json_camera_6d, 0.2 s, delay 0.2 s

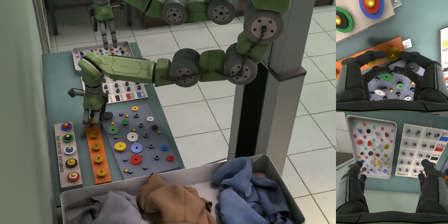R -253 -303 1918, 0 76 65, 38 60 -70, 126, tips 18 -74 147, 18 74 147, -18 74 147, -18 -74 147. L -261 37 1721, -6 75 66, 15 -64 75, 25, tips 18 21 131, 18 -20 131, -18 -12 128, -18 12 128. Base. Camera 1174, 0 -76 -65
{"right": {"position": [-0.253, -0.303, 1.918], "rotation": [0.923, -0.247, 0.294, 0.384, 0.597, -0.704], "gripper": 0.126, "thumb": [0.018, -0.074, 0.147], "index": [0.018, 0.074, 0.147], "middle": [-0.018, 0.074, 0.147], "ring": [-0.018, -0.074, 0.147]}, "left": {"position": [-0.261, 0.037, 1.721], "rotation": [-0.987, -0.141, 0.071, 0.146, -0.644, 0.751], "gripper": 0.025, "thumb": [0.018, 0.021, 0.131], "index": [0.018, -0.020, 0.131], "middle": [-0.018, -0.012, 0.128], "ring": [-0.018, 0.012, 0.128]}, "base": [0.000, 0.000, 0.000]}

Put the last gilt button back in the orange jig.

{"right": {"position": [-0.252, -0.303, 1.918], "rotation": [0.923, -0.246, 0.294, 0.384, 0.597, -0.704], "gripper": 0.126, "thumb": [0.018, -0.074, 0.147], "index": [0.018, 0.074, 0.147], "middle": [-0.018, 0.074, 0.147], "ring": [-0.018, -0.074, 0.147]}, "left": {"position": [-0.261, 0.045, 1.728], "rotation": [-0.987, -0.144, 0.069, 0.147, -0.643, 0.752], "gripper": 0.010, "thumb": [0.018, 0.019, 0.130], "index": [0.018, -0.017, 0.130], "middle": [-0.018, -0.012, 0.128], "ring": [-0.018, 0.012, 0.128]}, "base": [0.000, 0.000, 0.000]}
